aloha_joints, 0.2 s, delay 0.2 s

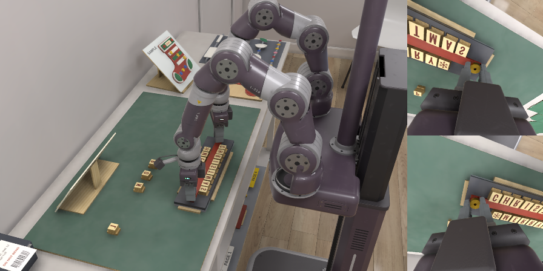R joints -14 11 41 106 0 21 168, 364 -114 54, 1 0 -100, -44 90 0, 23. L joints 0 15 34 111 1 20 -168, 367 189 54, 0 -1 -100, -23 97 0, 23. Torso joints 687. Base. Camera 27 1084 991, 25 -76 -60, -96 -29 -2
[0.002, 0.257, 0.600, 1.946, 0.015, 0.340, -2.926, 0.24, -0.243, 0.190, 0.717, 1.857, -0.005, 0.364, 2.933, 0.24, 0.687, 0.000, 0.000, 0.000]

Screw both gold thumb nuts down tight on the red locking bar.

[0.002, 0.257, 0.600, 1.947, 0.016, 0.341, -2.926, 0.40, -0.243, 0.190, 0.717, 1.857, -0.005, 0.365, 2.932, 0.40, 0.687, 0.000, 0.000, 0.000]
